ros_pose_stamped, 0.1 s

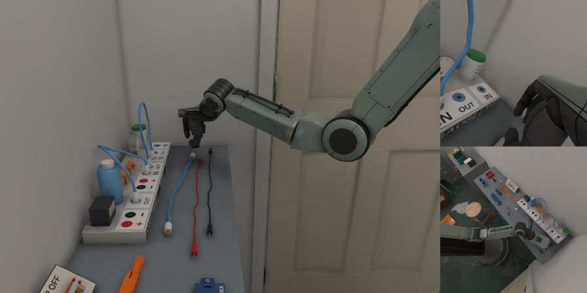R 776 -73 56, 25 -8 -96, 78 -57 25, 12, tips 22 34 129, 23 79 130, 8 52 89, -14 48 80. Base. Camera 106 768 467, 51 -77 -37, -84 -55 0
pose: {position: {x: 0.7762, y: -0.0726, z: 0.0557}, orientation: {x: 0.881, y: 0.453, z: 0.095, w: 0.092}}
gripper: {position: 0.0119}
thumb: {thumb_x: 0.0220, thumb_y: 0.0345, thumb_z: 0.1286}
index: {index_x: 0.0232, index_y: 0.0787, index_z: 0.1303}
middle: {middle_x: 0.0083, middle_y: 0.0523, middle_z: 0.0893}
ring: {ring_x: -0.0135, ring_y: 0.0480, ring_z: 0.0798}
base: {forward: 0.0000, left: 0.0000, turn_left: 0.000}

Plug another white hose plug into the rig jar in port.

pose: {position: {x: 0.7751, y: -0.0729, z: 0.0566}, orientation: {x: 0.860, y: 0.493, z: 0.063, w: 0.114}}
gripper: {position: 0.0118}
thumb: {thumb_x: 0.0221, thumb_y: 0.0339, thumb_z: 0.1286}
index: {index_x: 0.0228, index_y: 0.0785, index_z: 0.1302}
middle: {middle_x: 0.0083, middle_y: 0.0524, middle_z: 0.0892}
ring: {ring_x: -0.0135, ring_y: 0.0486, ring_z: 0.0798}
